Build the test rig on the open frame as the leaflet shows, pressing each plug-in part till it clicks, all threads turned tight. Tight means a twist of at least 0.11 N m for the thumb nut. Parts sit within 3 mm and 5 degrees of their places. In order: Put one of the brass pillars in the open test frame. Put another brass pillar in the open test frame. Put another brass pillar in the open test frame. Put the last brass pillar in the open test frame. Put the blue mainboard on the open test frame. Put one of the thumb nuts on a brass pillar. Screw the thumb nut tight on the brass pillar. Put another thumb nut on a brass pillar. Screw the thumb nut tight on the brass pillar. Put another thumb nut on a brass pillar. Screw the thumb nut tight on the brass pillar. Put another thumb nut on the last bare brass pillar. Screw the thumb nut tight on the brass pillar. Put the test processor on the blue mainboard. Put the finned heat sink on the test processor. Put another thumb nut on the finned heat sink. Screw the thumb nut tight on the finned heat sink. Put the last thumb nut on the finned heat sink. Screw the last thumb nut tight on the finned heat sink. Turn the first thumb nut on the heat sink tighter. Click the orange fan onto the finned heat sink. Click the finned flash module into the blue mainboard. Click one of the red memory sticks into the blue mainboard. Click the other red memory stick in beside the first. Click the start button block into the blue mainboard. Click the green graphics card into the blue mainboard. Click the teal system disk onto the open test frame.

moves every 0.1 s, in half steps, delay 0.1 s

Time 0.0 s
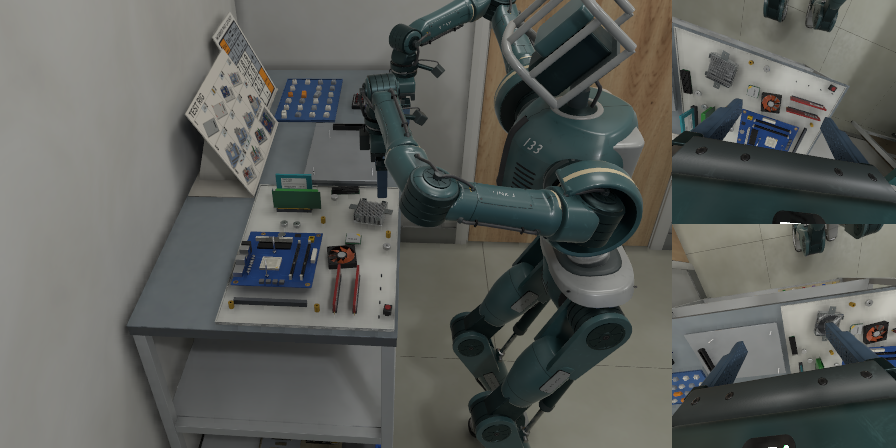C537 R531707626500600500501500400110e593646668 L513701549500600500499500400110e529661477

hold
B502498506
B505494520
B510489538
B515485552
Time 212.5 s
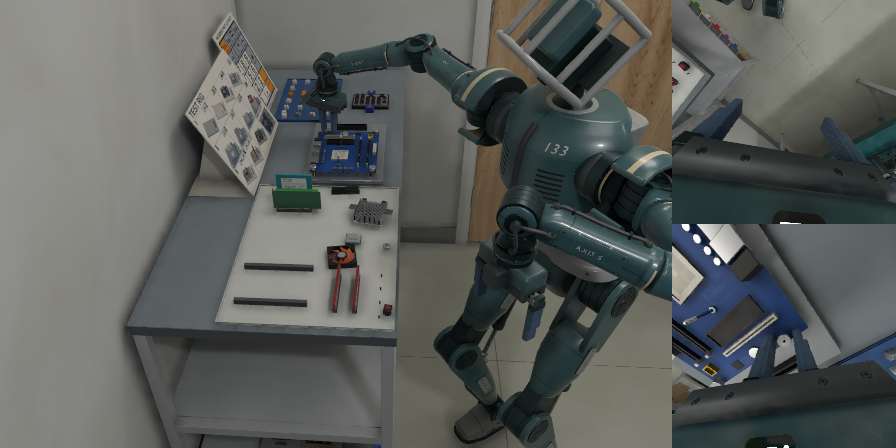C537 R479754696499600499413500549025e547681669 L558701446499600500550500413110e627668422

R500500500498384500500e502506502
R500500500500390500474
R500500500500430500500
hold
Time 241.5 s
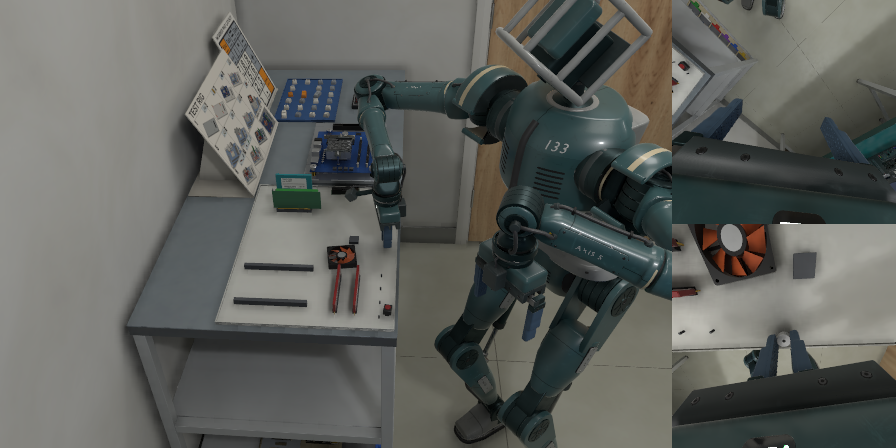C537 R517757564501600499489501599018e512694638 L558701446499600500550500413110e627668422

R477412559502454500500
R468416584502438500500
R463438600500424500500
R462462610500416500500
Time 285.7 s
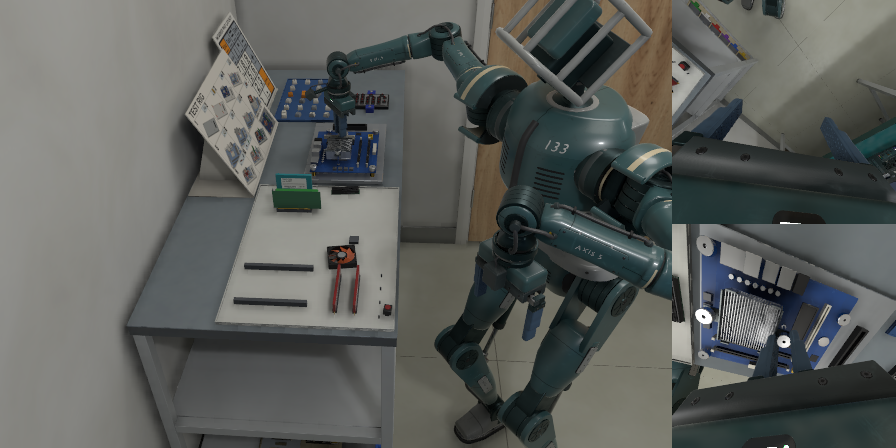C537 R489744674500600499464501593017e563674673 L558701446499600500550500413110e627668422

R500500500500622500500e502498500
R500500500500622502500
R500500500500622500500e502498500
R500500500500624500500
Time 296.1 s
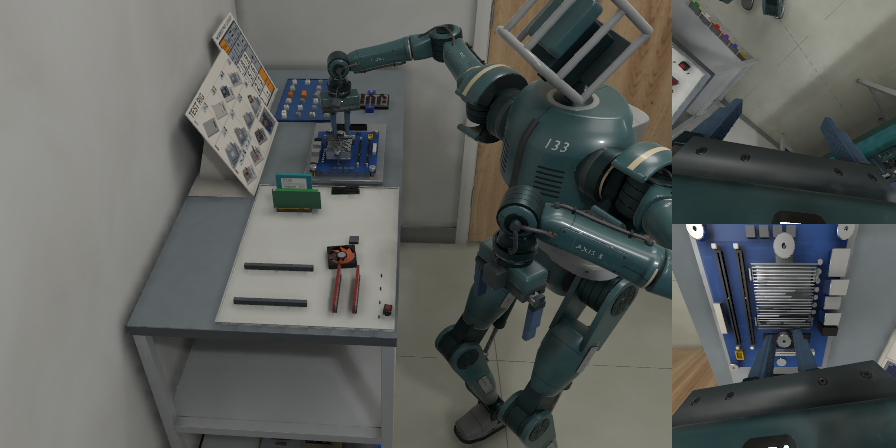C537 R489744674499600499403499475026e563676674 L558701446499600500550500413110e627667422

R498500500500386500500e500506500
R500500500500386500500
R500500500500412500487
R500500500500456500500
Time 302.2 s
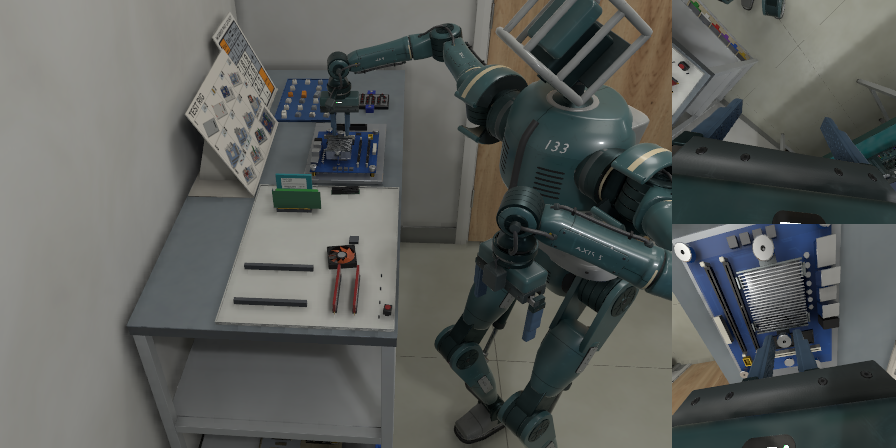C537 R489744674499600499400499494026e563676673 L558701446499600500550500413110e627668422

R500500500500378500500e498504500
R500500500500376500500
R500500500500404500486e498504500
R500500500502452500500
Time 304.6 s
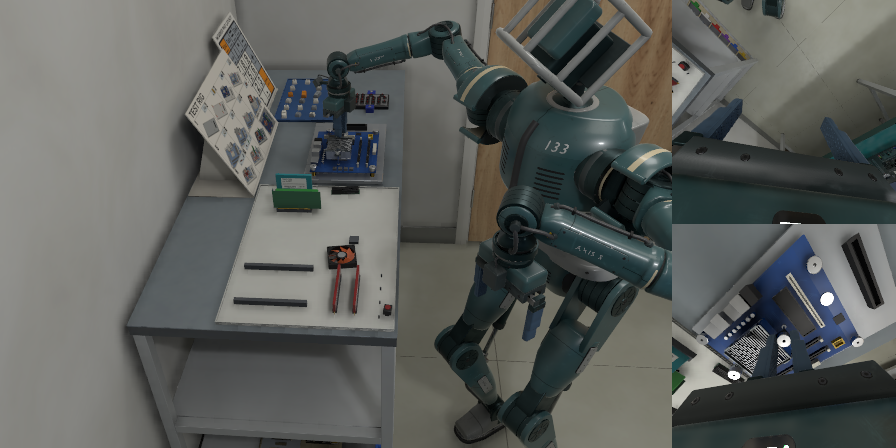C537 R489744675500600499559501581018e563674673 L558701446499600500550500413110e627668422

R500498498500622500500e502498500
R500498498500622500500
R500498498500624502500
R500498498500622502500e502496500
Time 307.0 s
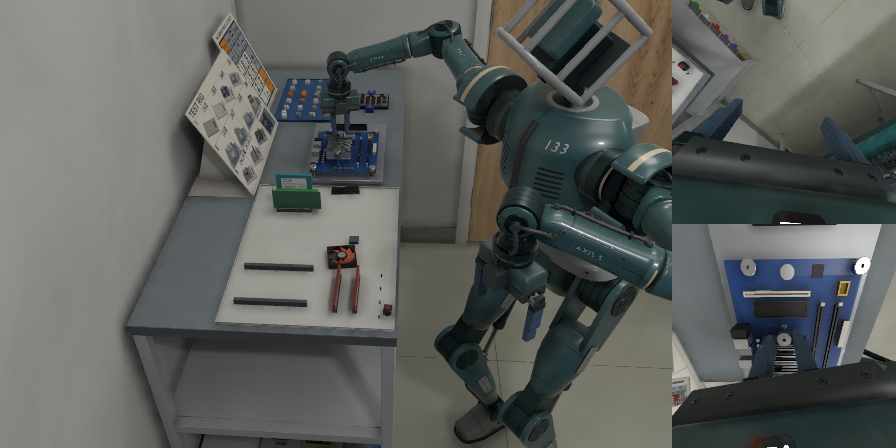C537 R489744674499600499599501513025e562673673 L558701446499600500550500413110e627668422

R502500500500380500500e504508502
R500500500500382500500
R500500500500382500500
R500502500502382500500e500502500
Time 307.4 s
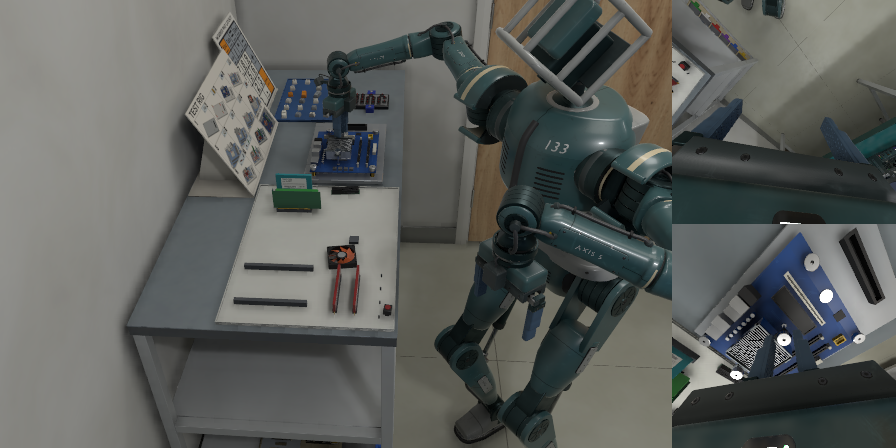C537 R489744674500600499544501590025e563674673 L558701446499600500550500413110e627667422

R500500500500380500500
R500500500500406500474
R500500500500452500500e504508502
R500500500
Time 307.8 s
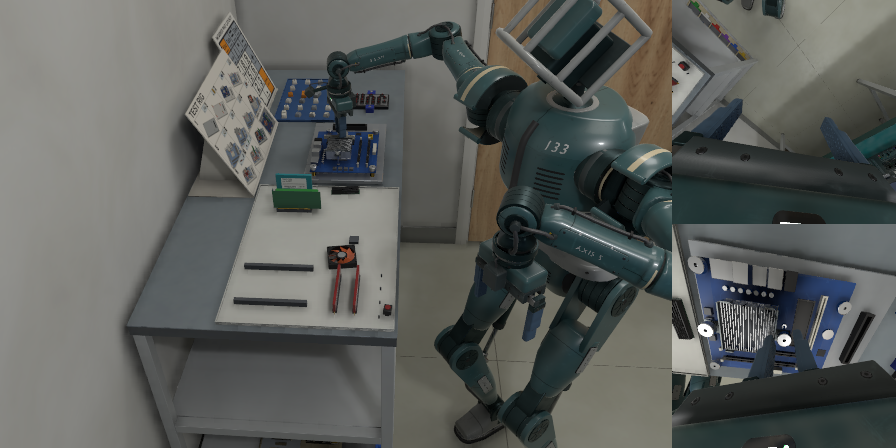C537 R489744674500600499466501594025e563674673 L558701446499600500550500413110e627668422

hold
R500500500500524500500
R500500500500564500500
R500500500500594500500
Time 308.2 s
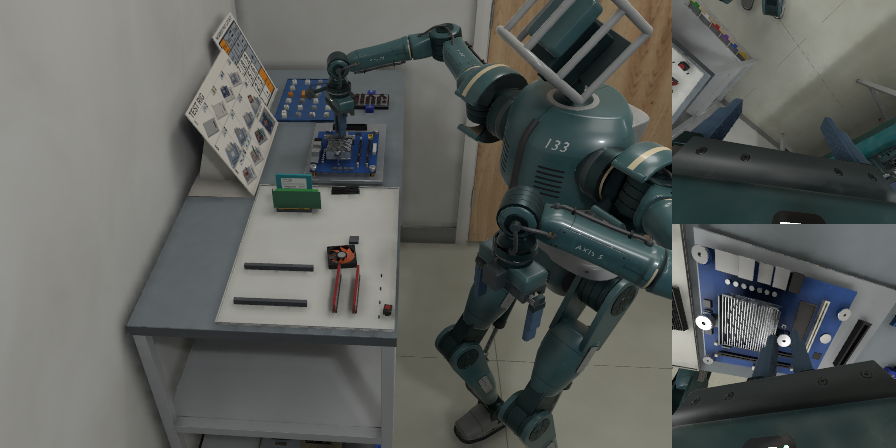C537 R489744674500600499466500594019e563675673 L558701446499600500550500413110e627667421

R500500500500604500500
R500500500500604502500e502500500
R500500500500604502500
R500500500500604500500
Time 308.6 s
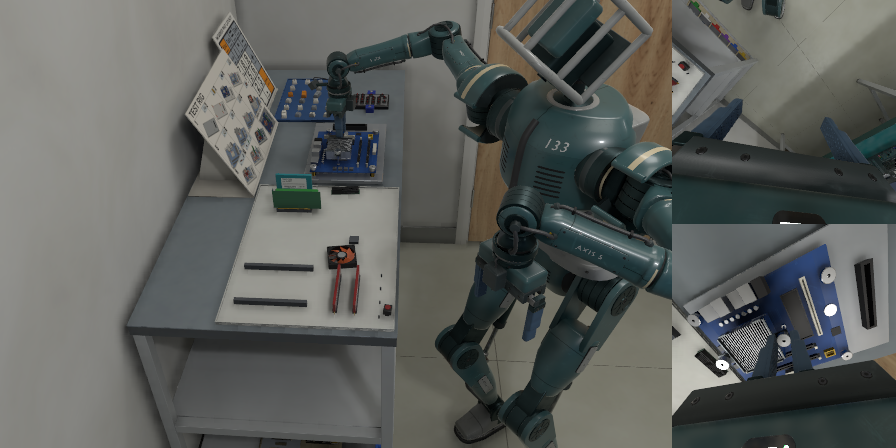C537 R489744674500600499536501593019e563674673 L558701446499600500550500413110e627667421

R500500500498604500500e500498500
R500500500498604500500
R500500500500604500500
R500500500500606500500e502498500
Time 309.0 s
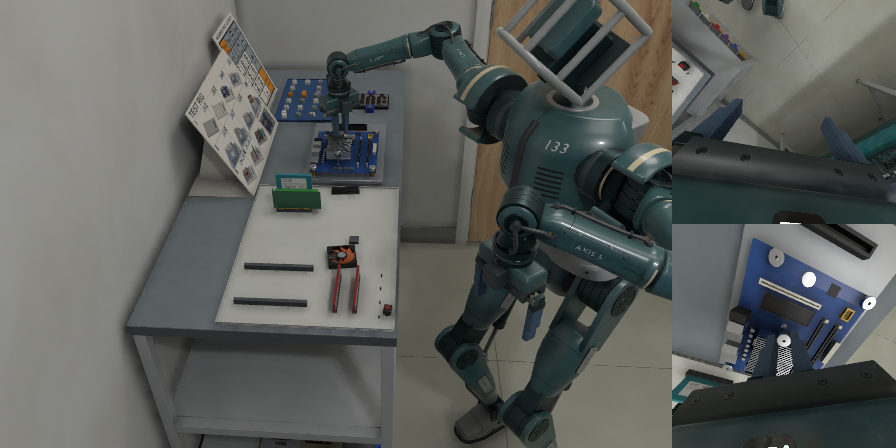C537 R489744675500600499590501543019e562674673 L558701446499600500550500413110e627667422

R500500500500606500500
R500500500500584500500
R500500500500542500500
hold
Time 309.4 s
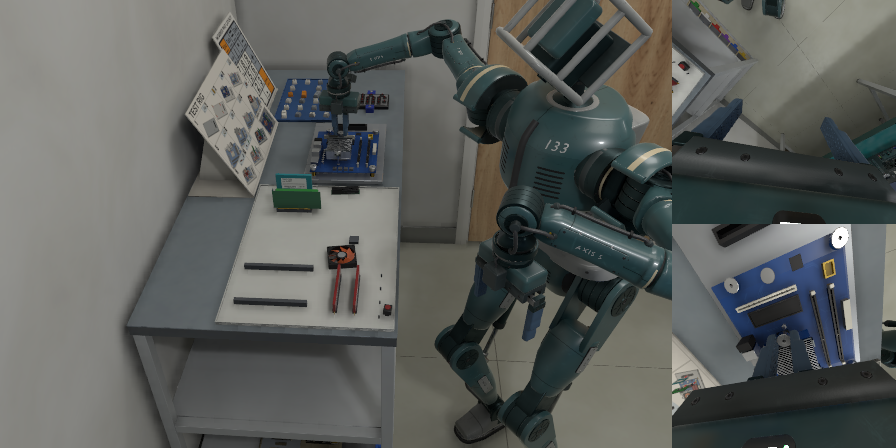C537 R489744675500600499597500474018e562673673 L558701446499600500550500413110e627667422

hold
R500500500500502500510
R500500500500502500508
hold
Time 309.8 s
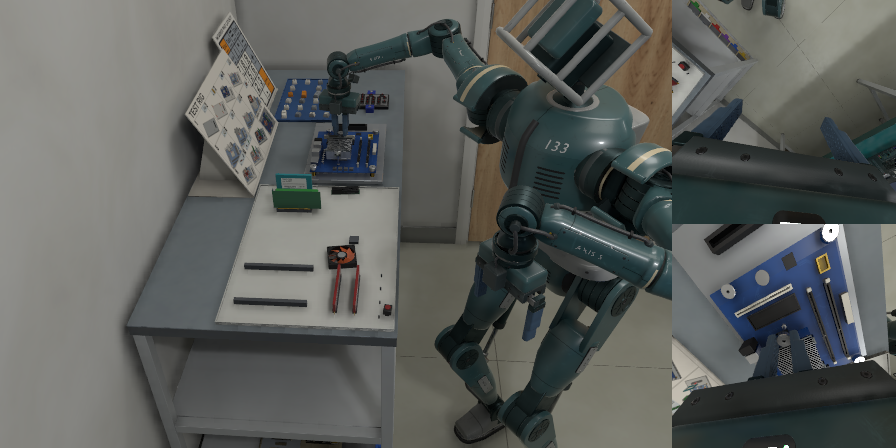C537 R489744674500600499595500469021e562673673 L558701446499600500550500413110e627667422

hold
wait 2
R500488500
R500474498500498500500
R500462492500492500500
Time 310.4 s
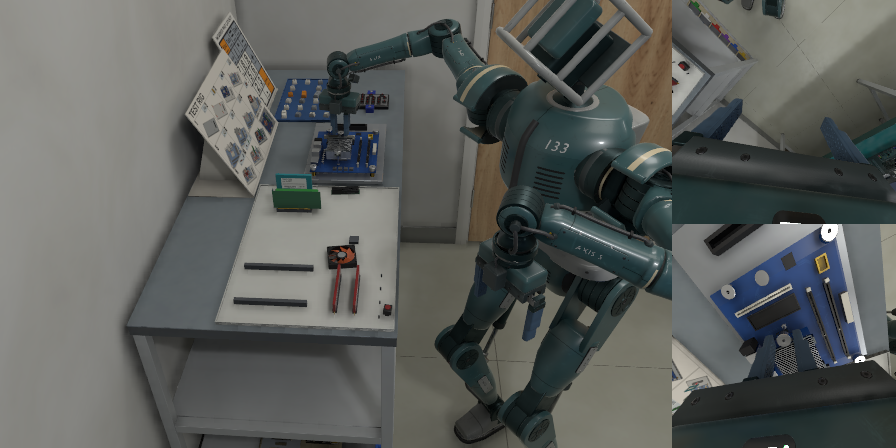C537 R489744674500600499595500469025e562672673 L558701446499600500550500413110e627667422

R499460486500482500500e508504502
R499472472500466500500
R496488458500448500500
R493498442500428500500
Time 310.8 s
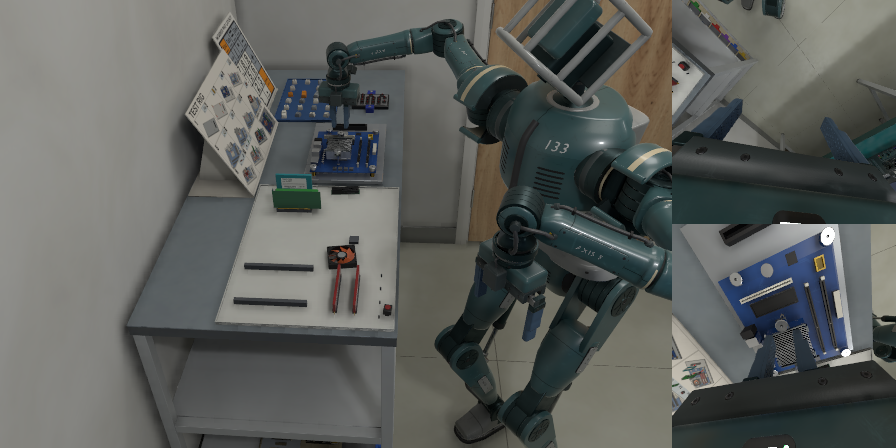C537 R489736671499600499598501482025e564673673 L558701446499600500550500413110e627668422

R492500432500416498500
R494500432500416498500e482506497
R495500436500422500500e482510497
R495504448498438500500e484506497
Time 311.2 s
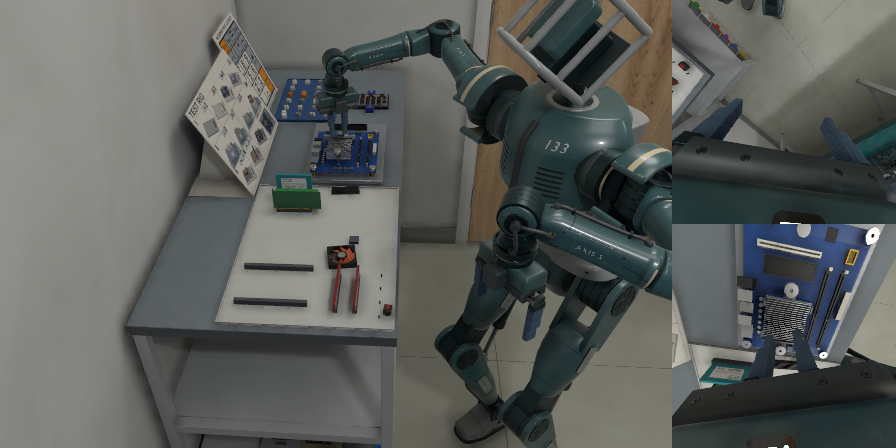C537 R488736658500600499593500538025e561673673 L558701446499600500550500413110e627668422

R498508464500456500500e486504497
R499514480500474500500
R500518492500488500500
R500516498
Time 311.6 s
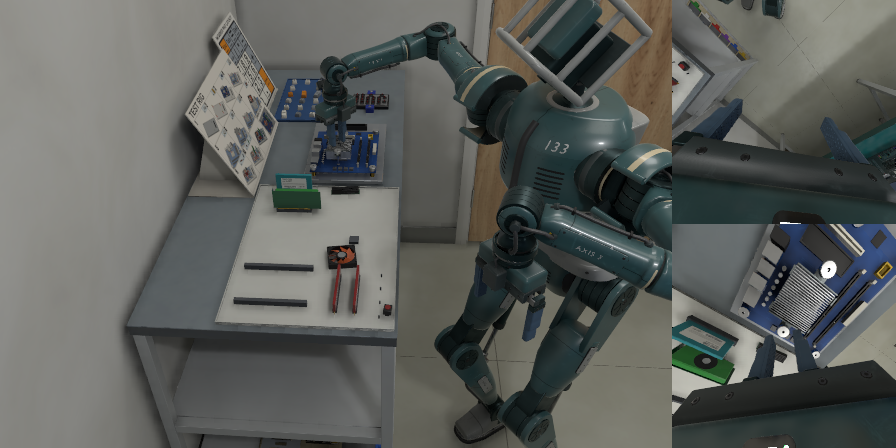C537 R487737650500600500574500568025e558674672 L558701446499600500550500413110e627668422

hold
R500502500
hold
hold
R500510500
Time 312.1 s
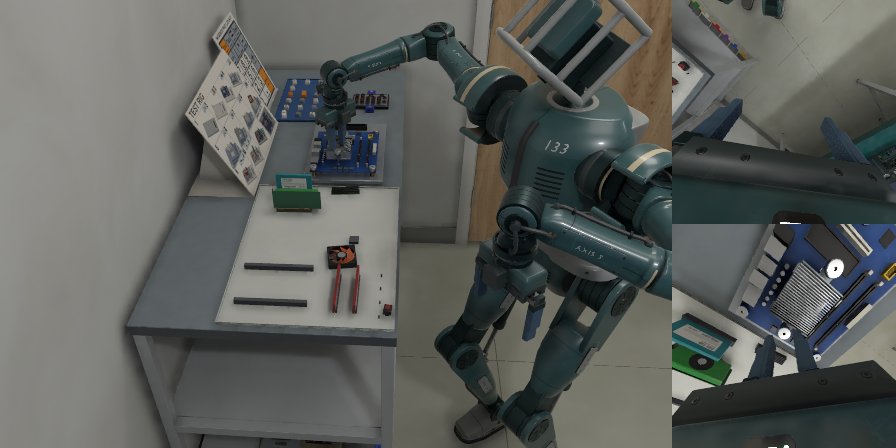C537 R487739650500600499573500569025e558674672 L558701446499600500550500413110e627668422

R500518500
R500522500498500500500
R500520502
R500512500
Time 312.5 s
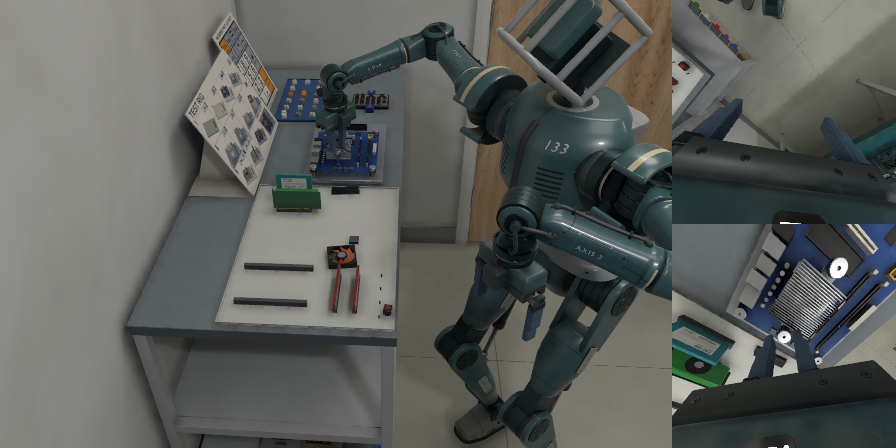C537 R487743650500600499573501569025e557674672 L558701446499600500550500413110e627668422

R500506500
hold
hold
R500500500500500500475
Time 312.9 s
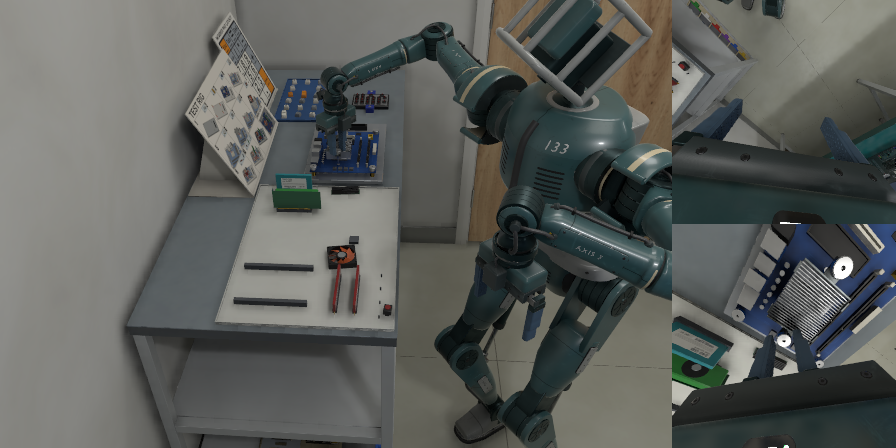C537 R487744650500600498573501569025e557674672 L558701446499600500550500413110e627668422

hold
hold
hold
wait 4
R500500500500534500500
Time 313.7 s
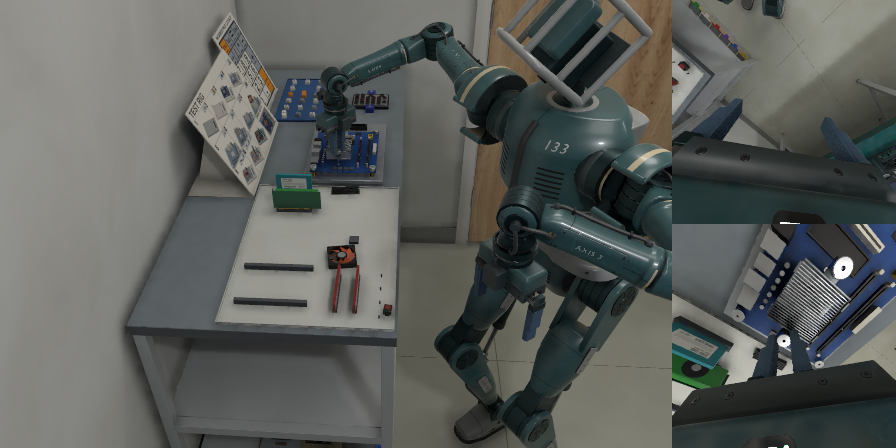C537 R487744650500600498573501569018e557674672 L558701446499600500550500413110e627668422

R500500500500568500500
R500500500500582500500e500500500
R500500500500584500500
R500500500500584500500
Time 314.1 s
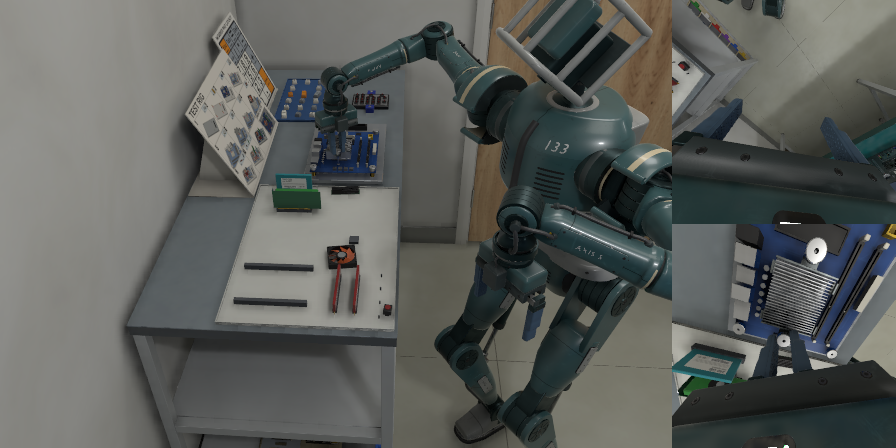C537 R487744650500600498593501536017e557674672 L558701446499600500550500413110e627668422

R500500500500578500500e500500500
R500500500500550500500
hold
hold
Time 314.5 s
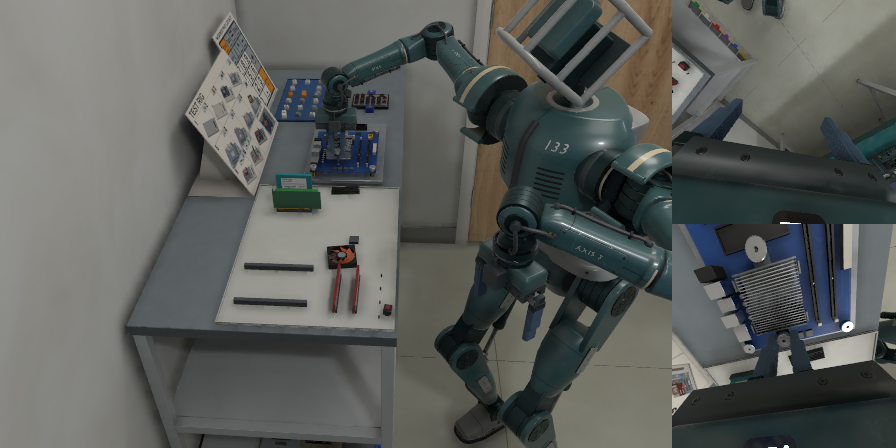C537 R487744650500600499599500487017e557674672 L558701446499600500550500413110e627668422

hold
R500500500500502500510
hold
hold
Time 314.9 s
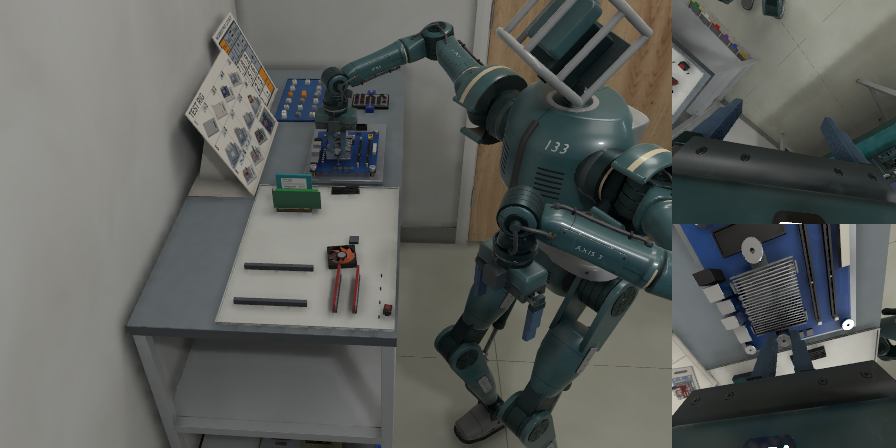C537 R487744650500600499599500485024e557673672 L558701446499600500550500413110e627668422

hold
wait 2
R500488500
R500478500
R500476498
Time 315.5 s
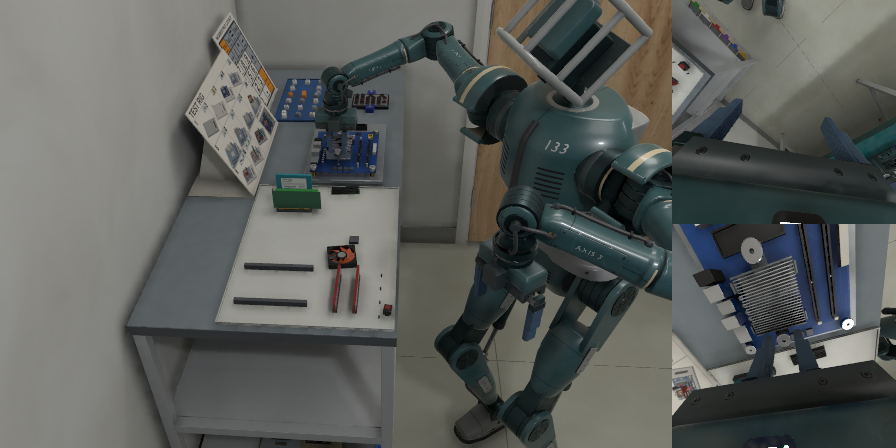C537 R487744650500600499599500485027e557673672 L558701446499600500550500413110e627668422

R500482494500496500540
R501490484500484500540
R501496472500470500540
R502500454500452498540
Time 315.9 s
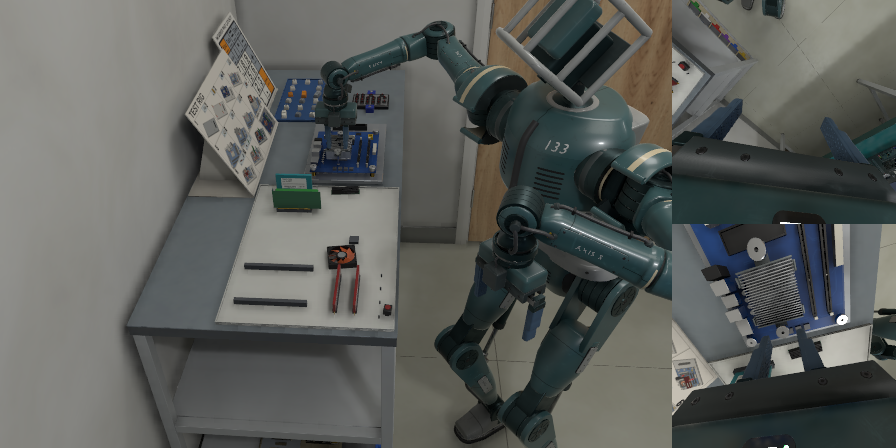C537 R487740648500600499599500489040e558673672 L558701446499600500550500413110e627668422

R503502436500434498535e478510495
R502500420500418500500e472516493
R501500412500408500500
R503500406500402500500
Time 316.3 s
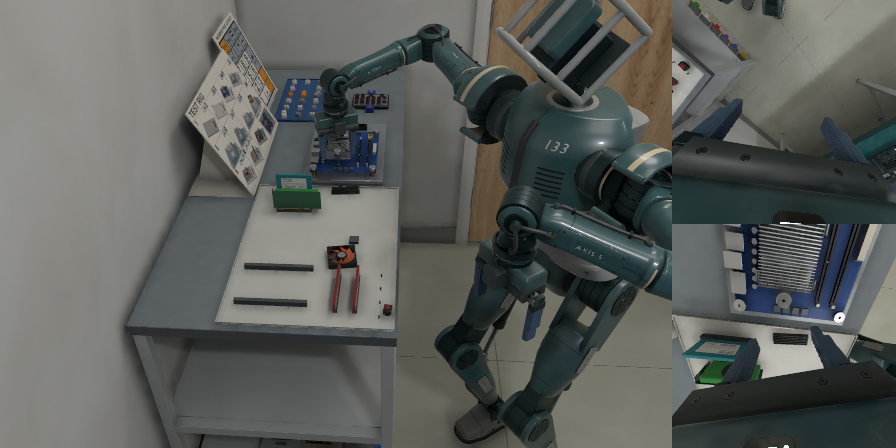C537 R488740635500600499594500535076e553675671 L558701446499600500550500413110e627667422

R503500406500402500500
R501500406500404500500
R501502406500404498500
R501500404500402498500
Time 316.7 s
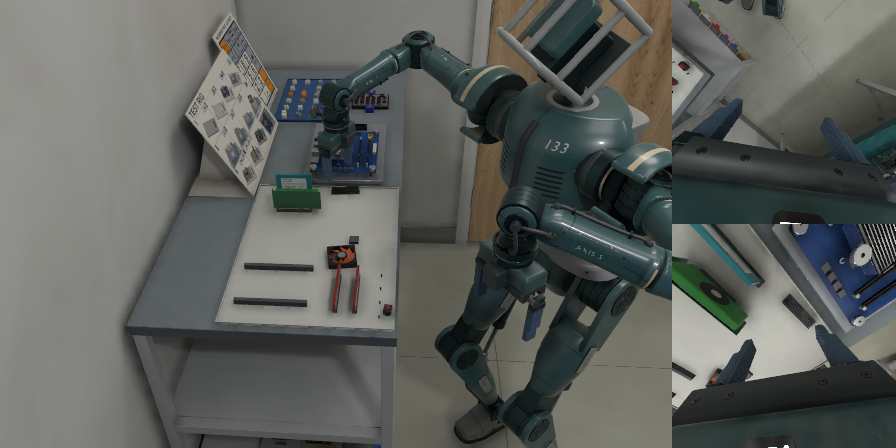C537 R488740616501600500548500588084e542678667 L558701446499600500550500413110e627667422

R501500404498402500500
R501500402498402500500
R503500404498404500500
R503500404498404500500e437516441
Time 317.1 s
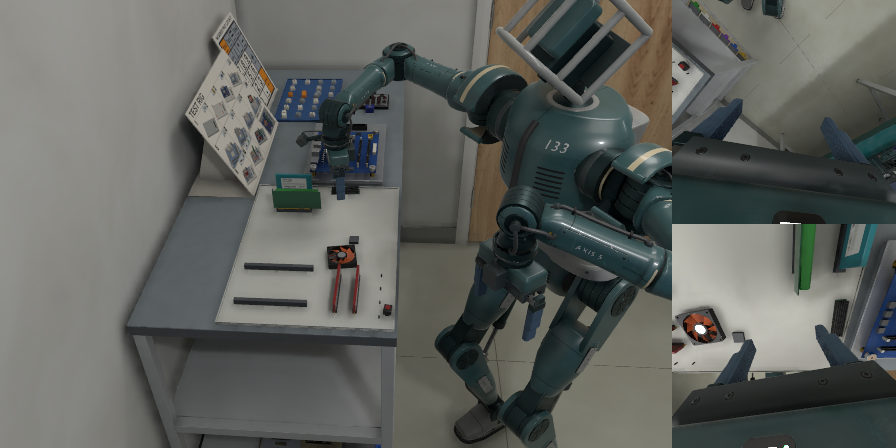C537 R488740598501600500486500599084e528683658 L558701446499600500550500413110e627667422

R503500404500402500500
R501500404500402500500
R503502404498404500500
R503512412498412500500
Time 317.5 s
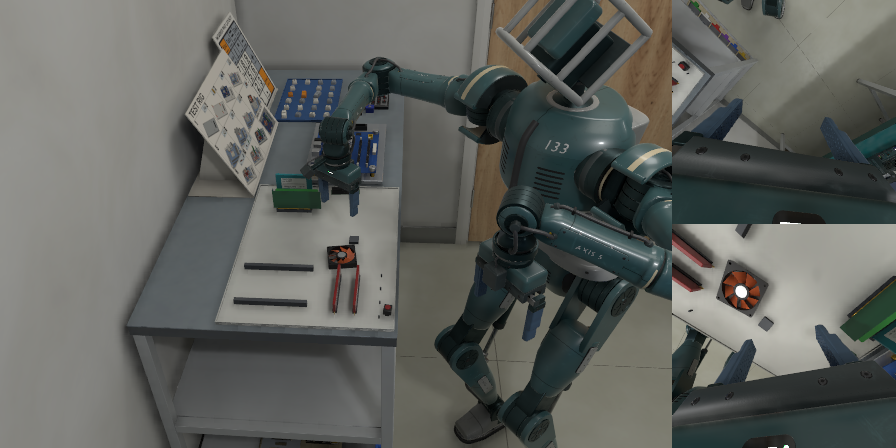C537 R489740575501600501418500558084e515686644 L558701446499600500550500413110e627668422

R504524422498420500500
R503544440498438498500
R502558458498456500500
R503554478500476500500
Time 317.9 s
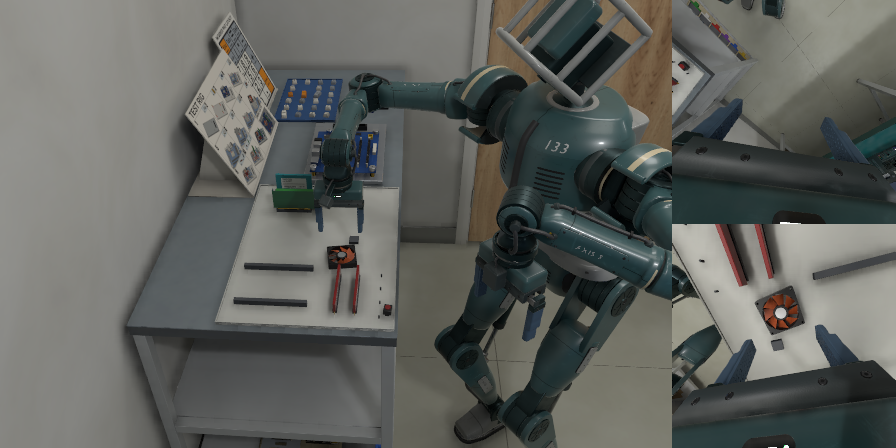C537 R489745558501600500400501504084e507691631 L558701446499600500550500413110e627668422

R501536490500490500500
R500518498
hold
R500502500
